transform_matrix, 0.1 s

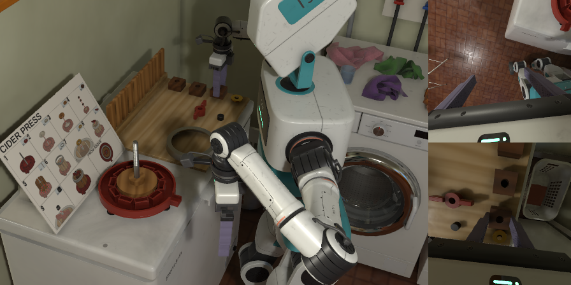R 217 -568 51, 0 0 -100, -40 -92 0, 51. L 270 339 259, 0 0 -100, 0 -100 0, 128. Base. Camera 377 1271 1243, -6 -78 -62, -100 5 5
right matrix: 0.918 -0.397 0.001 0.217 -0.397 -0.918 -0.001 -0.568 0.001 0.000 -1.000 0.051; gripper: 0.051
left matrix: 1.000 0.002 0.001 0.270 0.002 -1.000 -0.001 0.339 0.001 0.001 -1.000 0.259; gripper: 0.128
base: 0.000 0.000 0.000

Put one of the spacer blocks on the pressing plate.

right matrix: 0.931 -0.364 0.001 0.223 -0.364 -0.931 -0.001 -0.556 0.001 0.000 -1.000 0.089; gripper: 0.041
left matrix: 1.000 0.002 0.001 0.270 0.002 -1.000 -0.001 0.340 0.001 0.001 -1.000 0.259
